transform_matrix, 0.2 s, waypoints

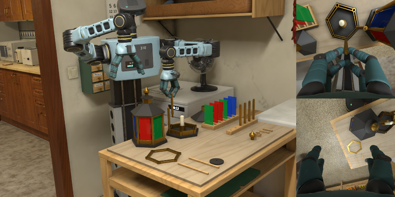R 524 -220 373, 0 0 -100, 0 100 0, 112, tips 19 -66 131, 19 66 131, -19 66 131, -19 -66 131. L 365 67 204, 0 1 -100, 10 -99 -1, 6, tips 19 12 130, 19 -11 130, -19 -7 130, -19 4 130. Base. Camera 1912 -742 616, -89 39 -24, 42 91 -6
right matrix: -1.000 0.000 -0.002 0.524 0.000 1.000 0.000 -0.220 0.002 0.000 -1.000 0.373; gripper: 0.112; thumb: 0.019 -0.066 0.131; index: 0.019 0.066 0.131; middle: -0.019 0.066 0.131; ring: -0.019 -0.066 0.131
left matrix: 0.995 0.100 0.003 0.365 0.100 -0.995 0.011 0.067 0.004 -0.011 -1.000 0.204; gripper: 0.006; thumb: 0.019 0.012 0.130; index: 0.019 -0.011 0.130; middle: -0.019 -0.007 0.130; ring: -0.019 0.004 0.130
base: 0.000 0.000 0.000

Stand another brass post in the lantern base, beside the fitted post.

right matrix: -1.000 0.000 -0.003 0.524 0.000 1.000 0.001 -0.220 0.003 0.001 -1.000 0.374
left matrix: 0.998 0.057 0.002 0.359 0.057 -0.998 -0.002 0.060 0.002 0.002 -1.000 0.172; gripper: 0.000; thumb: 0.019 0.002 0.126; index: 0.019 0.004 0.124; middle: -0.019 0.007 0.123; ring: -0.019 -0.009 0.123
